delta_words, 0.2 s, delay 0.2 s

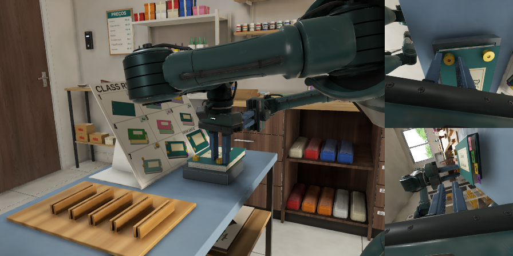R 157 206 991, -58 12 -81, 7 99 10, 14. L 65 254 786, 0 100 0, -70 0 72, 27. Base. Camera 322, -1 22 98, 100 3 0

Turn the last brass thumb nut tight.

R right 0 L down 1 cw 13 close 13
